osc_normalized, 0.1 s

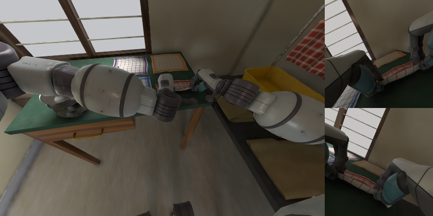R 673 -276 837, 49 18 -85, 87 -1 50, 0, tips 22 46 153, 31 64 155, 6 61 153. L 673 -132 836, 49 -17 -85, -87 1 -50, 0, tips 21 -47 154, 30 -63 155, 6 -62 154. Base. Head -12 52. Camera 249 -15 1231, 61 -12 -78, -20 -98 0

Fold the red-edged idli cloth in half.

[-0.007, 0.000, 0.007, 0.000, 0.000, 0.000, 0.57, -0.002, -0.039, 0.003, -0.002, 0.000, -0.013, 0.002, 0.040, -0.003, -0.003, 0.001, 0.003, 0.000, 0.000, 0.000, 0.55, 0.003, 0.040, 0.003, 0.002, -0.040, 0.001, 0.001, -0.046, 0.002, 0.000, 0.000, 0.000, 0.000, 0.000]
